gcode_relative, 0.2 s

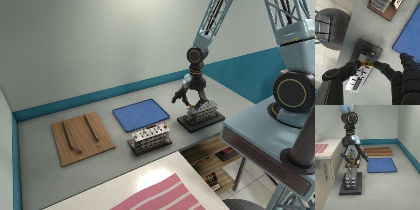R 504 41 960, -1 0 -100, 96 28 -1, 33, tips 0 -30 175, 30 98 176, 0 27 178, -30 98 176. Base. Camera -162 745 1590, 67 -49 -56, -58 -82 1

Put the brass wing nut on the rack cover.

G91 G1 X-0.4 Y0.9 Z-3.7 A0.0 B0.0 C0.0 S18.2
